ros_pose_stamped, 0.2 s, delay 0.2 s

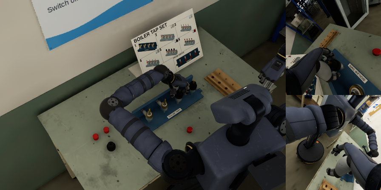R 230 -330 1092, 0 0 -100, -34 94 0, 53, tips 15 13 124, 24 81 125, 6 81 125, -10 40 66, -22 39 60. L 475 -40 906, 0 1 -100, 7 100 1, 52, tips 15 -14 124, 24 -80 126, 6 -80 125, -10 -41 66, -21 -39 59. Base. Camera -253 512 2139, 53 -25 -81, -43 -90 0
right_pose: {position: {x: 0.2304, y: -0.3296, z: 1.0921}, orientation: {x: 0.173, y: -0.985, z: -0.002, w: 0.001}}
right_gripper: {position: 0.0534}
right_thumb: {thumb_x: 0.0148, thumb_y: 0.0125, thumb_z: 0.1238}
right_index: {index_x: 0.0239, index_y: 0.0809, index_z: 0.1254}
right_middle: {middle_x: 0.0062, middle_y: 0.0810, middle_z: 0.1252}
right_ring: {ring_x: -0.0099, ring_y: 0.0399, ring_z: 0.0661}
right_little: {little_x: -0.0215, little_y: 0.0392, little_z: 0.0597}
left_pose: {position: {x: 0.4750, y: -0.0399, z: 0.9065}, orientation: {x: -0.037, y: -0.999, z: -0.003, w: 0.001}}
left_gripper: {position: 0.0516}
left_thumb: {thumb_x: 0.0151, thumb_y: -0.0137, thumb_z: 0.1241}
left_index: {index_x: 0.0240, index_y: -0.0802, index_z: 0.1256}
left_middle: {middle_x: 0.0062, middle_y: -0.0803, middle_z: 0.1251}
left_ring: {ring_x: -0.0100, ring_y: -0.0405, ring_z: 0.0656}
left_little: {little_x: -0.0213, little_y: -0.0393, little_z: 0.0589}
base: {forward: 0.0000, left: 0.0000, turn_left: 0.000}

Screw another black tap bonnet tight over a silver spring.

right_pose: {position: {x: 0.2300, y: -0.3305, z: 1.0917}, orientation: {x: 0.173, y: -0.985, z: -0.002, w: 0.001}}
right_gripper: {position: 0.0536}
right_thumb: {thumb_x: 0.0149, thumb_y: 0.0127, thumb_z: 0.1239}
right_index: {index_x: 0.0244, index_y: 0.0812, index_z: 0.1253}
right_middle: {middle_x: 0.0062, middle_y: 0.0814, middle_z: 0.1251}
right_ring: {ring_x: -0.0099, ring_y: 0.0398, ring_z: 0.0660}
right_little: {little_x: -0.0213, little_y: 0.0393, little_z: 0.0598}
left_pose: {position: {x: 0.4747, y: -0.0401, z: 0.9065}, orientation: {x: 0.220, y: -0.975, z: -0.003, w: -0.003}}
left_thumb: {thumb_x: 0.0151, thumb_y: -0.0142, thumb_z: 0.1241}
left_index: {index_x: 0.0237, index_y: -0.0807, index_z: 0.1256}
left_middle: {middle_x: 0.0062, middle_y: -0.0809, middle_z: 0.1251}
left_ring: {ring_x: -0.0100, ring_y: -0.0400, ring_z: 0.0659}
left_little: {little_x: -0.0209, little_y: -0.0394, little_z: 0.0590}
